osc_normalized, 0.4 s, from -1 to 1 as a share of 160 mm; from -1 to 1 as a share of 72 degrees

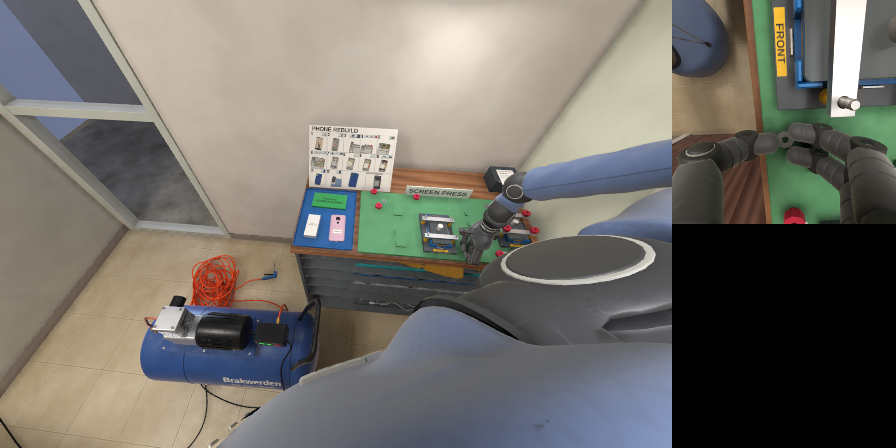R 328 -743 19, 0 0 -100, 77 -64 0, 8, tips 0 -17 159, 15 14 160, -15 14 160. Base. Head -28 52. Camera 119 -47 877, 54 -28 -79, -47 -88 -1

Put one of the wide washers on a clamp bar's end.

[0.045, 0.035, 0.251, 0.001, 0.000, 0.057, 1.00, 0.000, 0.000, 0.000, 0.000, 0.000, 0.000, 0.000, 0.000, 0.000, 0.000, 0.000, 0.000, 0.000, 0.000]
